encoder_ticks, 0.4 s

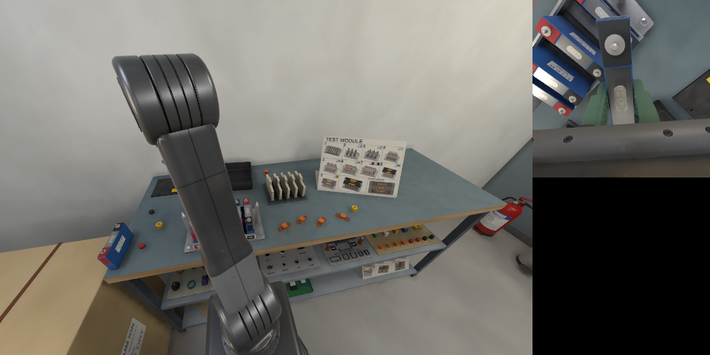R joints -25 25 84 0 71 -113, 507 141 230, 0 0 -100, 66 75 0, 26. Torso joints 530. Base. Head -11 38. Camera -83 -16 684, 77 -15 -62, -19 -98 0
1758,2337,3002,2050,2853,757,26,530,0,0,2048,1923,2480

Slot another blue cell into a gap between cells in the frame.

1731,2269,3115,2048,2806,413,12,530,0,0,2048,1923,2480
